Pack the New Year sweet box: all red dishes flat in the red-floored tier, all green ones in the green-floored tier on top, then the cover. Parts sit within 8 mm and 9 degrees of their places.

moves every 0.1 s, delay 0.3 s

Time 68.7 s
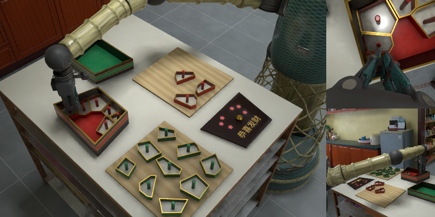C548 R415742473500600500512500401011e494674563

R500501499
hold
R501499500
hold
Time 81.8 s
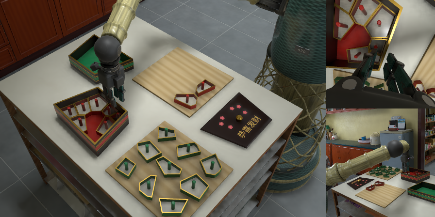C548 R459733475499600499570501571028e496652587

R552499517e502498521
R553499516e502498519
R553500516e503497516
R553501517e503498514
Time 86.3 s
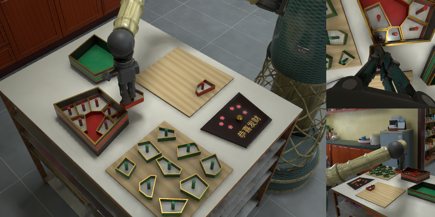C548 R464726471501600500452500588011e495655584

R460504482500479501500e503512465
R468505486500487502500e503510470
R478506491500494502500e502509479
R486506494
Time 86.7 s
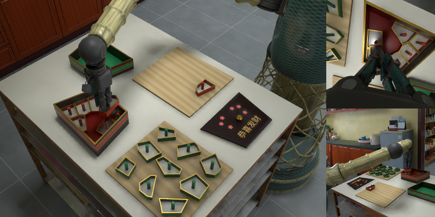C548 R443726463502600500419501558011e496660568

hold
R500501497
R501499499
hold
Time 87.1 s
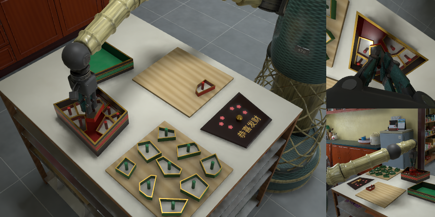C548 R434729459501600500414500552011e496663562

R500500501
R500504501500499500500
R500508500
R500512499
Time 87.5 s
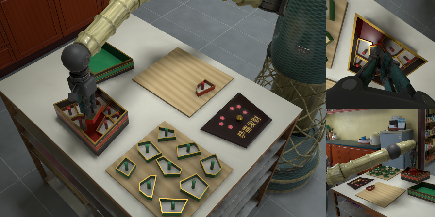C548 R434729459500600500414500552011e496663561

R500515499
R501515500
R501512500
R501506500
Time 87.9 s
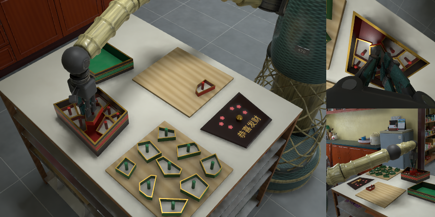C548 R434733459500600500414500551011e496665560

R501501500
hold
hold
hold
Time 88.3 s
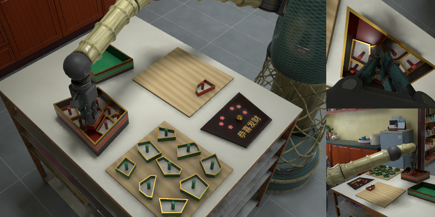C548 R434738459500600500414500551011e496666560

hold
R501500500
R501501500
R501503500
R501504500
R501505500
R501505500
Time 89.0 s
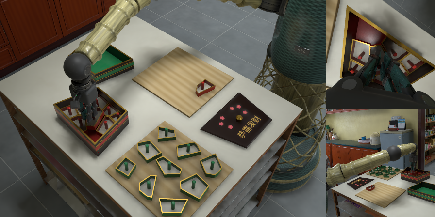C548 R434739459500600500414500551011e496666560

R501505500
R501504500
R501504500e498507501
R501505500e499505501
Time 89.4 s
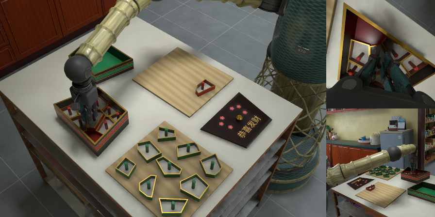C548 R434741459500600500414500551011e495667560

R500506500e500503501
R501503499
hold
hold
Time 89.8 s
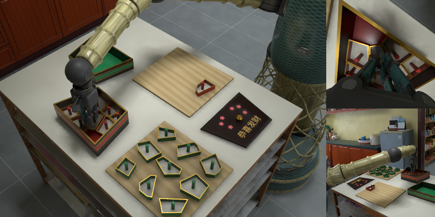C548 R434744459500600500414500551011e495669561

hold
R501500500500500500510
R501500500500500500507
hold
hold
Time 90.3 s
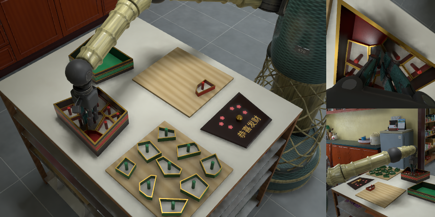C548 R434744459500600500414500551011e495669560

R501495500
R502485500
R509477504500500500510
R523474511500501500500
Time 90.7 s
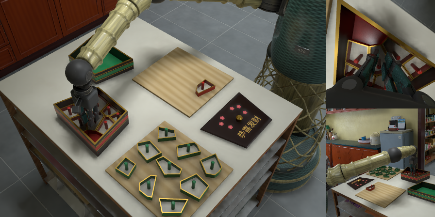C548 R434744459500600500414500551018e495669561

R536478517500502500500e497483537
R544485521500504500500e497487544
R547493522500505500500e497491541
R549497522500506499500e499492538
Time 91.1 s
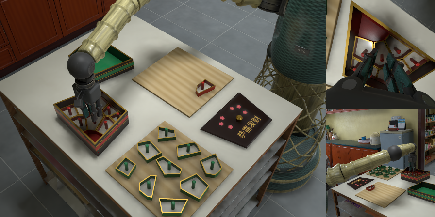C548 R440736462500600500414500552028e495662570

R548498523500507499500e500493536
R549499524500507499500e500496534
R549499524501507499500e501497533
R549500523501507499500e501499529
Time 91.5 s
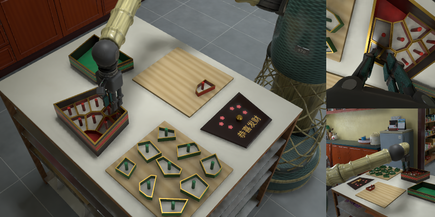C548 R460733471499600500419500558028e494658588

R548500522501507499500e502499527
R548499523500507499500e502501526
R549499523500507499500e502502525
R549499523501507499500e502502523
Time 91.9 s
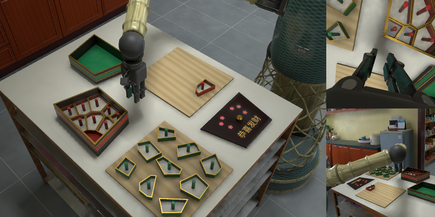C548 R481733481499600500425499566028e495657601

R549500523501507499500
R549500523501507499500
R548500523500507499500
R548500523500507499500e502504517
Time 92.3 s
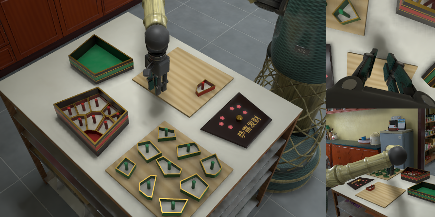C548 R502733491499600500432500574028e496658611

R548502522501507499500e501504513
R546506522501506499500e501503509
R542509519500505499500e501503507
R533513515500503499500e500503503
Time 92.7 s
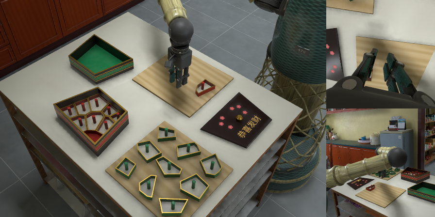C548 R522733501499600499440500580028e497659618

R523516511e499504500
R512515506e499505498
R506511502
R502505500500501500500
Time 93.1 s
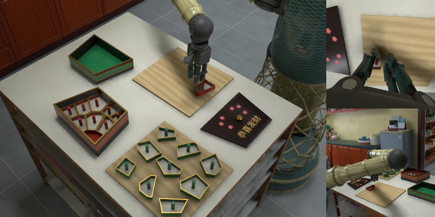C548 R537736508500600499445500583028e497660620

hold
R500500500
hold
hold
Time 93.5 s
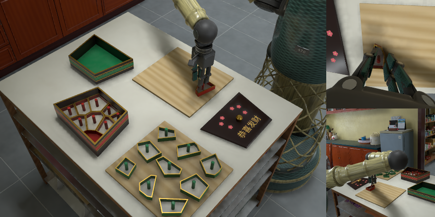C548 R540741510500600500446500584028e497661619

R501507499
R502514498
R501515499
R501511500
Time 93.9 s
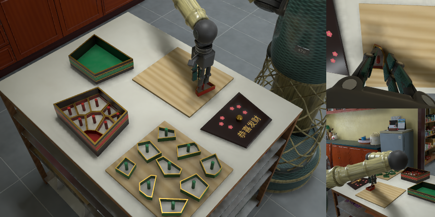C548 R540741510500600500446500584028e497661619

R501506500
hold
hold
R500500500500499500472
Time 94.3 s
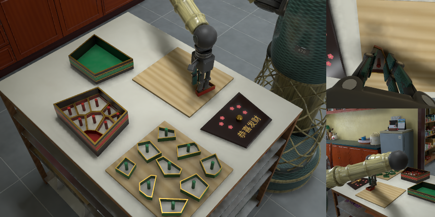C548 R540747510500600500446500584028e496662617

hold
hold
hold
R501499500
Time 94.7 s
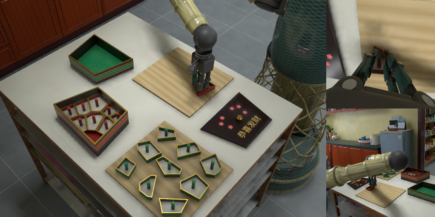C548 R540748510500600500445500584014e496662617

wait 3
R500489499
R499477499
R493464495500501500500e503493506
R485458490500502500500
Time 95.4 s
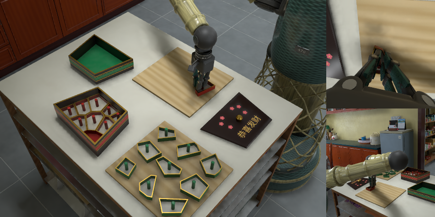C548 R540747510500600500445500584011e496661618

R473464483501506500500
R463474477501510500500
R458485474500514500500e500492486
R457493474500517501500e498496485
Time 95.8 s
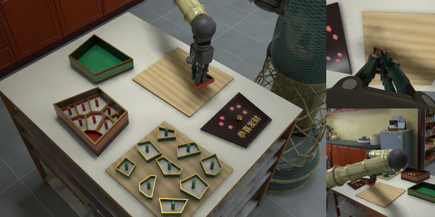C548 R536732507500600499447501585011e497657619

R457498475500518501500e498496482
R458500474500519501500e498495480
R458500474500519501500e498496479
R458500474500519502500
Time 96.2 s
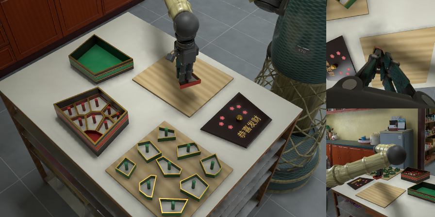C548 R520726497501600500464500593011e497655614

R457501474499519502500
R458501474499519501500
R458501475500519501500e499498474
R458500475500519501500e499500472
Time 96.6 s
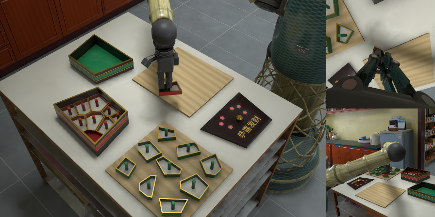C548 R499726485501600501495499600011e497651602

R458500474500519501500e500499470
R458501474500519501500e501499468
R458501474500519502500e501502467
R458501474499519502500
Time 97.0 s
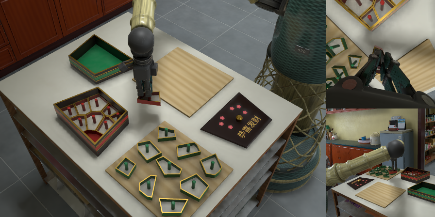C548 R481726474501600501523499597011e496651589

R457501474499519501500
R457500474500519501500
R458501474500517502500e504510458
R459502474500515502500e505514457
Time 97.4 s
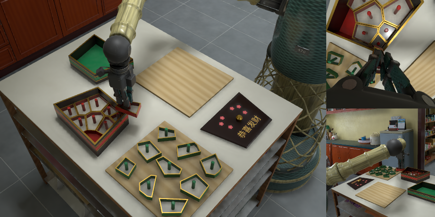C548 R464726464501600500546499589011e497651578

R464504478500510501500e506515460
R471505482500506501500e506515465
R480507488
R488507492
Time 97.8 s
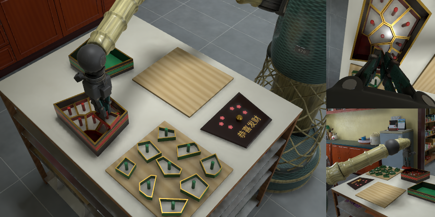C548 R446726453501600500567499574011e499655560

hold
R500501498
hold
hold
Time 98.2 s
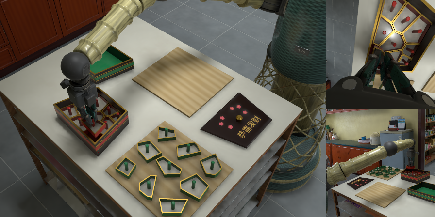C548 R436729448501600500571499571011e501661547

R500504499
R500508499500501500500
R501512497
R501514496
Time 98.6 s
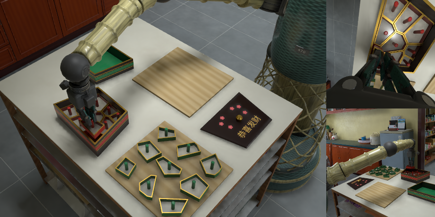C548 R436729447500600500571500571011e501661547

R501515496
R501512498
R501506499
hold
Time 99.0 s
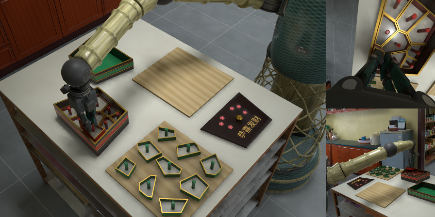C548 R436735446501600500571499570011e501664545

hold
hold
hold
R501500500
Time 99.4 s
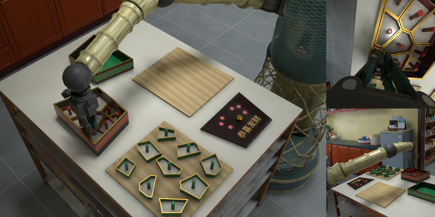C548 R436738445500600500571500570011e501665545

hold
R501502500
R501504500
R501505500
R501505500
R501505500
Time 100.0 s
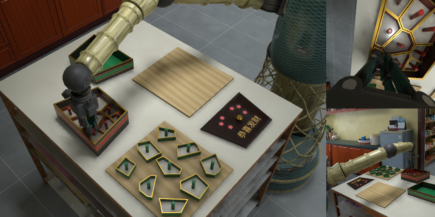C548 R436739445500600500571500570011e501665545

R501505500
R500505500e498506501
R500505500
R500505500
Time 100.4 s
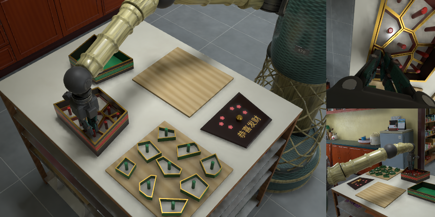C548 R436741445500600500571500570011e501666545

R501504500
R502502500
hold
R501500500
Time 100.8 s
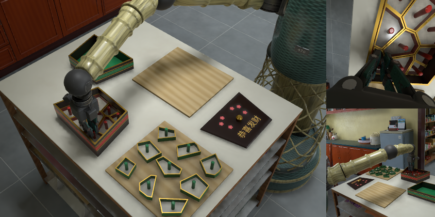C548 R436744446500600500571500570011e500668545

hold
R501500500500500500510
R501500500500500500507
hold
hold
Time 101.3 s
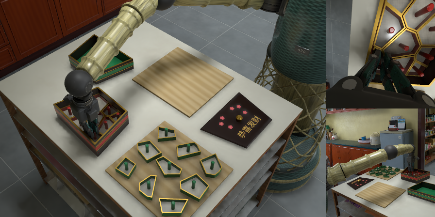C548 R436744446500600500571500570011e500668545

hold
R500492501
R501482503500500501518
R502478516500497501500
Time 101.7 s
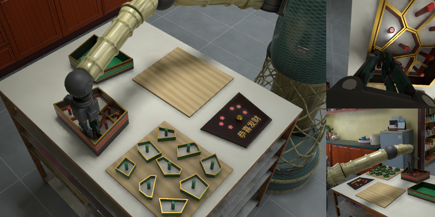C548 R436744446501600500571500570018e500668545

R504480532500493500500
R504486540500489499500e489489547
R504492538500485499500
R504497534500482499500
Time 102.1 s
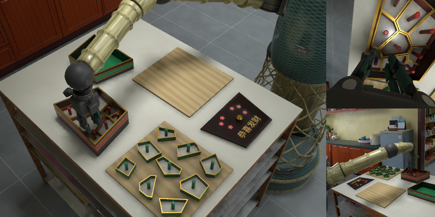C548 R437737453500600500568500574036e499661554

R504498533500481500500
R504498535501481500500
R503498535501482500500e496501537
R504500533500482499500e496505537
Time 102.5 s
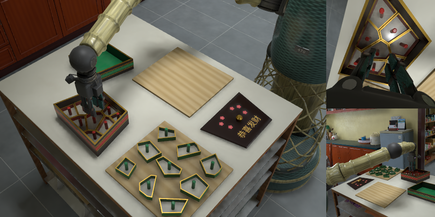C548 R438735466500600499550500586036e496659568

R504500532500481499500e497505536
R504499533501481499500e499503534
R504498533501482500500e499505534
R504499533500482500500
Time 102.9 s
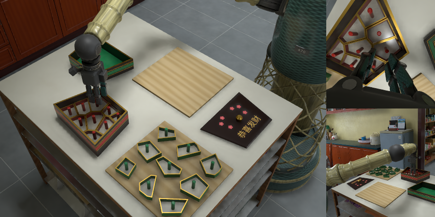C548 R440735483500600500521500598036e494660589

R504499533500482499500
R504499532500482499500
R504499532500482500500
R504499533501482500500
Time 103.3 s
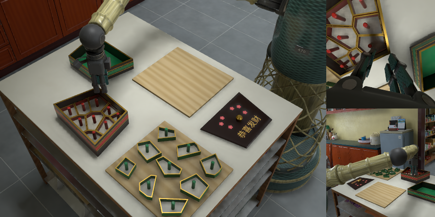C548 R441735497500600500493500600036e494662604

R504500533501482500500e504512532
R504500533500481499500e504515532
R504501535501482499500
R504500535501485500500
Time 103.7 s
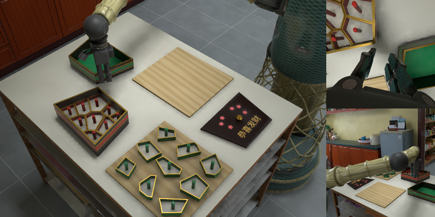C548 R442735510500600500470500595036e495665615

R504501532500489500500
R504503525500494500500
R503504517
R502502508
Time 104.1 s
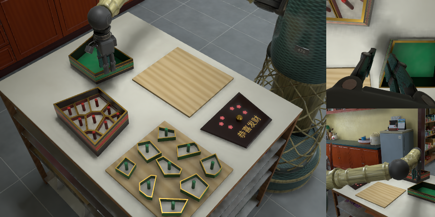C548 R444736526500600500446500584036e498672633

R501500502
hold
hold
hold
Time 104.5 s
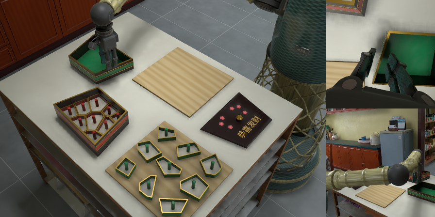C548 R444737531500600500445500583036e499675638

hold
hold
R501499499
R501499499500499500500
hold
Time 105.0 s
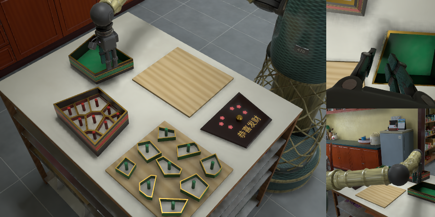C548 R445737531500600500445500583036e499675638

hold
R500500501
R500502501
R499508502500501500500
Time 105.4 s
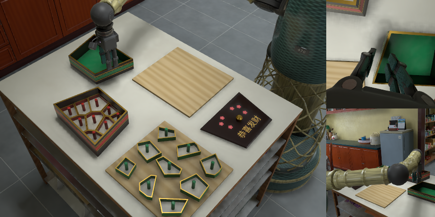C548 R445737530500600500444500583036e499675638

R499516502
R500523501
R500524500
R500519500
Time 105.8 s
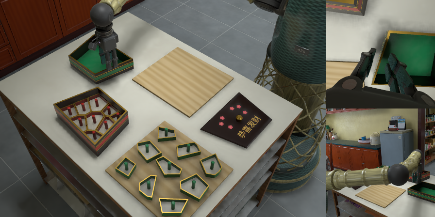C548 R444739531500600500445500583036e499676638

R501511500
R502504500
hold
hold
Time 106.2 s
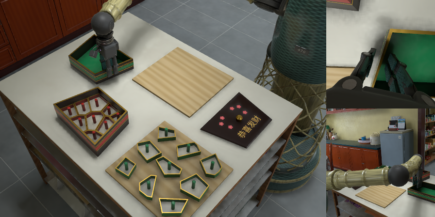C548 R444749531500600500445500583036e499677637

R501499499500500500464
hold
hold
hold
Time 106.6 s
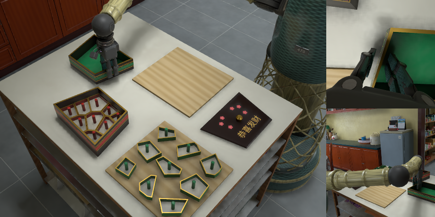C548 R444749532500600500445500583036e499677637

hold
hold
hold
hold
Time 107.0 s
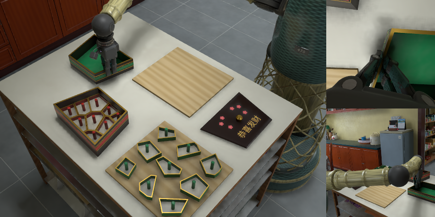C548 R444749531500600500444500583006e499677637

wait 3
R500500501
hold
hold
R501488500e500502501
R501476500
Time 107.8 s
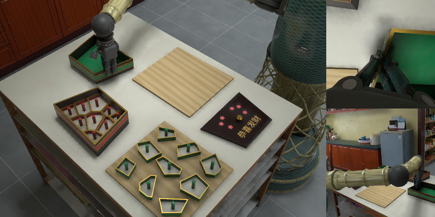C548 R444749532500600500445500583006e499677638

R501466499500498500500
R501460499501495501500
R501463496502490501500
R502472494502485501500
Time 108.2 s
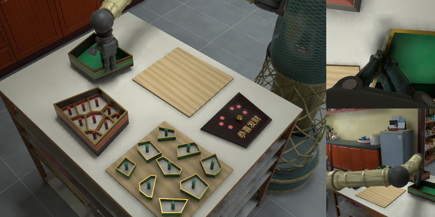C548 R444742532501600499444502583006e499677639

R501481492501481501500
R501486491501481501500
R500489490502482501500
R499491490502482502500
